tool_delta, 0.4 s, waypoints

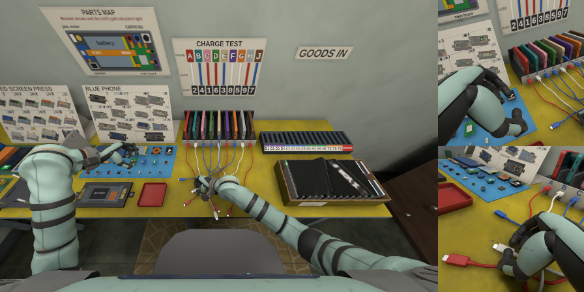R -102 638 250, -53 82 -22, -38 0 92, 2, tips 15 29 89, 15 51 90, 5 37 61. L -285 430 279, 57 82 3, 5 0 -100, 14, tips 14 -21 91, 14 -58 91, 6 -37 62. Base. Head 0 49. Camera 1442, 0 79 62, 100 0 0

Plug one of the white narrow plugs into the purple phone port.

R496500507500500500507t499494502i499502503m500500501 L501500500500500500501t500500500i500500500m500500500 B500500500
